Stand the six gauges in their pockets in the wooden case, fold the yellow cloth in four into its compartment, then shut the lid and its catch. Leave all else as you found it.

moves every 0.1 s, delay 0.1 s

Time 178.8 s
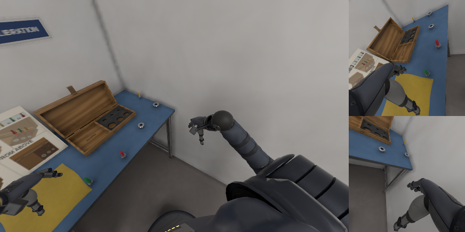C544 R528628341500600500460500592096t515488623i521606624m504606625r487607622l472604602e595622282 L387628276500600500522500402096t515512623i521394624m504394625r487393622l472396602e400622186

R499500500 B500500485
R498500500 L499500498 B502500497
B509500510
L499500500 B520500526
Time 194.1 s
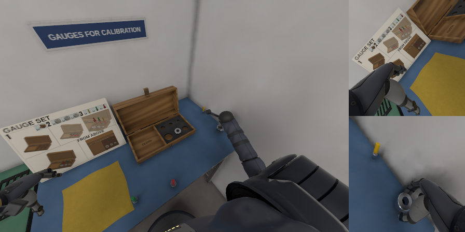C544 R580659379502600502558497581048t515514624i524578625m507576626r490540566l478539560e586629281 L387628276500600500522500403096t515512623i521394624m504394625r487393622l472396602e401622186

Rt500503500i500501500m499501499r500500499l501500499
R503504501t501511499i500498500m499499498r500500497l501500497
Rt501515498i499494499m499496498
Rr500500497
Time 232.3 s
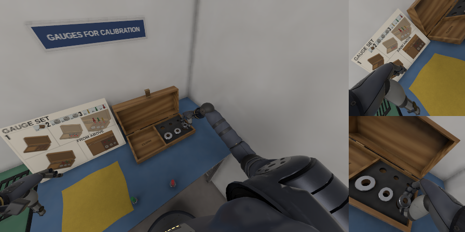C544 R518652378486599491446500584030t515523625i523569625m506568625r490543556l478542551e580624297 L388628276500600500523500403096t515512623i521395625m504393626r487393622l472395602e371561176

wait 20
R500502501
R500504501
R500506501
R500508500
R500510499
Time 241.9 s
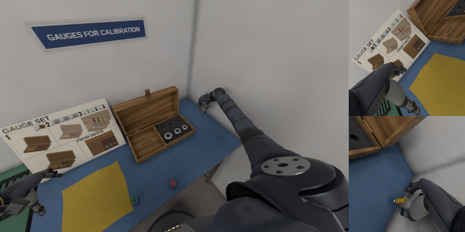C544 R557651421524595521434500575032t515523624i524571626m506570625r490540566l478539559e581607317 L388628276500600500523500403096t515512623i521395625m504393626r487393622l472395602e371561176

hold
hold
Rt500504500i500494500m500496500
Rt500505500m500495500
Rt500505500i500493500m500495500
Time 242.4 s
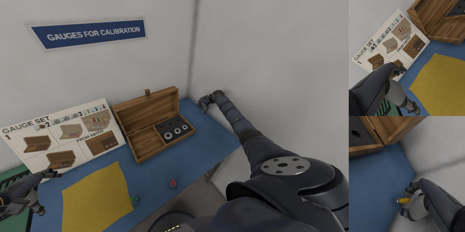C544 R556652421524595521434500575030t515524624i524570626m506569625r490540566l478539559e580607317 L388628276500600500523500403096t515512623i521395625m504393626r487393622l472395602e371561176

Rt500504500i500493500m500495500
Rt500504500i500493500m500495500
Rt500504500i500493500m500495500
Rt499504500i500493499m500494500
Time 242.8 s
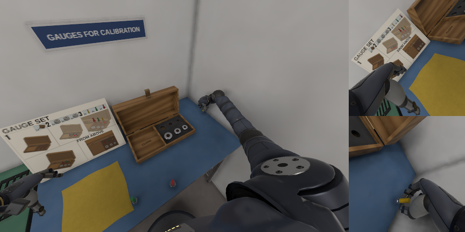C544 R557652421524595521434500575016t516530624i524561626m506563626r490540566l478539559e580607317 L388628276500600500523500403096t515512623i521395625m504393626r487393622l472395602e371561176

Rt499504500i500493499m500495500
Rt499500500i500498499m500494500
Rm500494500
Rt501500500m500494500
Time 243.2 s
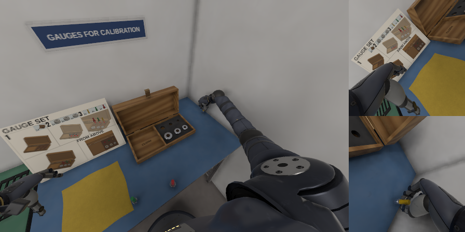C544 R557652421524595521434500575009t514531625i525556626m506555626r490540566l478539559e580607317 L388628276500600500523500403096t515512623i521395625m504393626r487393622l472395602e371561176

Rt502509498i499495499m500498498
Rt502515496i498493498m500498497r500500497l501500497
Rt501516495i498493498
R500497500t501513496i498491497m499496498r500500497
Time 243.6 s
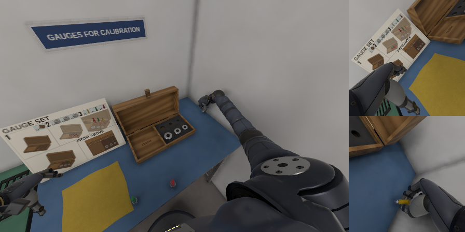C544 R557652421524595521434500575005t515534624i524556626m507553625r490540564l479539558e580607317 L388628276500600500523500403096t515512623i521395625m504393626r487393622l472395602e371561176

R498484499r500500497l501500498
R494470497500501501500t502511497l501500498
R480469490498502503500r500500497l500500498
R465477482496503505500i497490496r500500497l500500498
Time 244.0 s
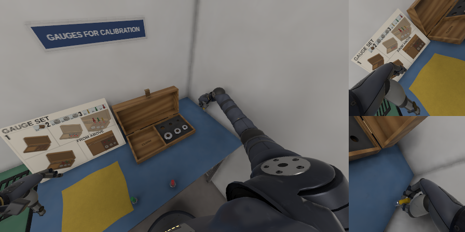C544 R555646420524595521434500575004t514535624i525556626m506553624r490540561l479540555e582606317 L388628276500600500523500403096t515512623i521395625m504393626r487393622l472395602e371561176

R455488478495504507500
R452496477494504508500t503513496i497489496r500501497l500501498
R452500477494504508500t503514496i497489496m500496498l500501498
R452500476494504507500t503516494i497488495m500495497
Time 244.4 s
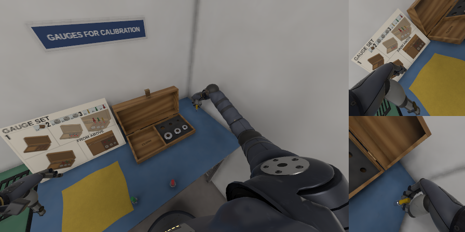C544 R538640412516598514438499579004t514535624i525555626m506552624r490540558l479540553e579609317 L388628276500600500523500403096t515512623i521395625m504393626r487393622l472395602e372561176

R452500476494504507500t503516495i496487495r500501499l500501499
R453500477494504507500t503513496i496488495m500497498l500501499
R458501480495503507500t503511497i496489496m500498499r499502499
R466503483496503506500t503510497i497489496
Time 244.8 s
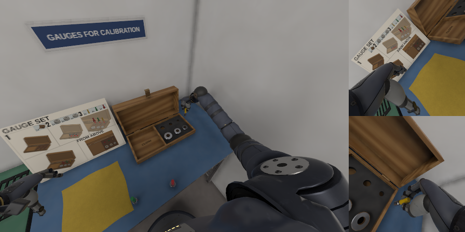C544 R515640400505600503444500583003t513536624i524556626m506552624r490541557l478541551e569615315 L388628276500600500523500403096t515512623i521395625m504393626r487393622l472395602e371561176

R479510489497502504500m500499500
R490515495
R497511498
R499504499
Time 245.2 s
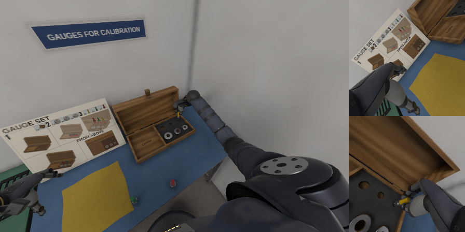C544 R507644396500600500446500584003t514536624i524556626m506552624r490542556l478542551e566617314 L388628276500600500523500403096t515512623i521395625m504393626r487393622l472395602e372561176

hold
hold
hold
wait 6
Ri497488495
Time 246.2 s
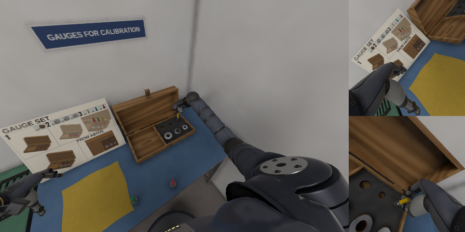C544 R507645396500600500446500584003t514536624i524556626m506552624r490542556l478542551e565618314 L388628276500600500523500403096t515512623i521395625m504393626r487393622l472395602e371561176

hold
hold
hold
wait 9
Ri497487495m501500500
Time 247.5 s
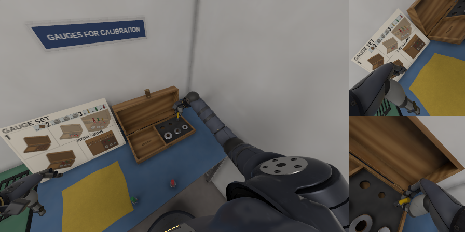C544 R507645396500600500446500584003t514535624i525556626m506552624r490542556l478542551e565618314 L388628276500600500523500403096t515512623i521395625m504393626r487393622l472395602e371561176

hold
hold
hold
R500500499503500499500
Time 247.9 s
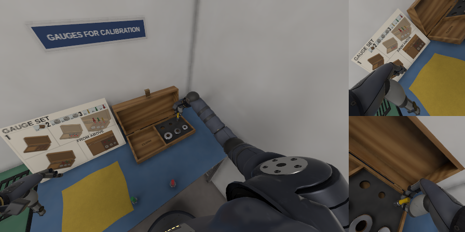C544 R507645396500600500446500584003t513535624i526555626m507553625r490542556l478542551e565618314 L388628276500600500523500403096t515512623i521395625m504393626r487393622l472395602e371561176

R499500499506500497500
R499500498508500496500
R498499498508500496500t504510497
R499500498507500496500
